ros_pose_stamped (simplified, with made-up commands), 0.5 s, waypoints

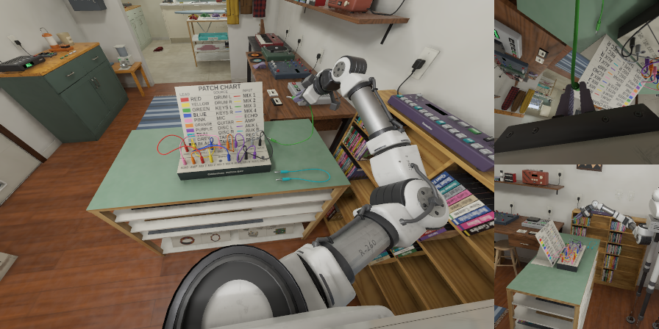R 860 -291 1046, 70 24 -67, -63 65 -42, 13. Base. Camera 248 -10 1362, 66 -8 -75, -12 -99 0
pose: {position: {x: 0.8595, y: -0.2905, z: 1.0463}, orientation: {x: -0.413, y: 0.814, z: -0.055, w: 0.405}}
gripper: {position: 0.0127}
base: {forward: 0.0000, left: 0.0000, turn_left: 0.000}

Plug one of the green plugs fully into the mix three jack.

pose: {position: {x: 0.8214, y: -0.2849, z: 1.1803}, orientation: {x: -0.592, y: 0.713, z: -0.123, w: 0.355}}
gripper: {position: 0.0000}
base: {forward: 0.0000, left: -0.0001, turn_left: 0.000}
